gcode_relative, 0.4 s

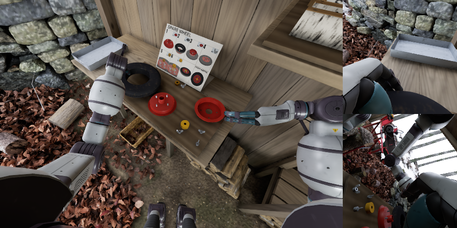R 451 -259 1051, 52 51 -69, -43 85 30, 119, tips 21 -14 152, 30 130 154, 6 130 155. L 813 390 949, 57 -17 -81, -16 -98 9, 65, tips 10 -16 152, 30 -99 154, 7 -104 154. Base. Head 5 56. Camera 113 6 1527, 55 5 -83, 9 -100 0

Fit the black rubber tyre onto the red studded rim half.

T2 G91 G1 X-29.5 Y-29.6 Z38.8 A-1.0 B-0.1 C0.2 S50.1
T2 M100 (thumb) 3.4 -0.8 -0.6
T2 M100 (index) -0.1 -1.2 0.9
T2 M100 (middle) -0.3 0.9 -1.0
